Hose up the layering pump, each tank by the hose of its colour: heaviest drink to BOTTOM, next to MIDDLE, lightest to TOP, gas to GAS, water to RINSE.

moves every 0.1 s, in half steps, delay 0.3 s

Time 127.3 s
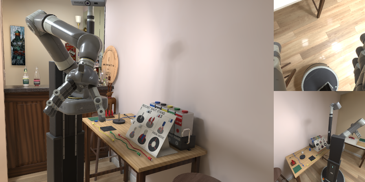C509 R454552428494588454401490496152t500408676i530590678m500590678r470590678e382464517

B524500506
B517500505
B509500503
hold
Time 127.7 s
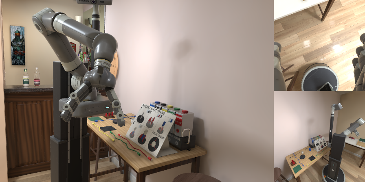C509 R468552419495588453401490493152t500408676i530590678m500590678r470590678e394464506

hold
R498498502
hold
hold
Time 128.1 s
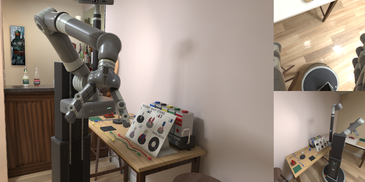C509 R470552418495588453401491492152t500408676i530590678m500590678r470590678e396464505

hold
hold
hold
E501500
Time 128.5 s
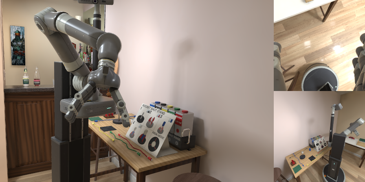C509 R470552418495588453401491492152t500408676i530590678m500590678r470590678e396464505

E512501
E535504
E565507
E595510
E622512
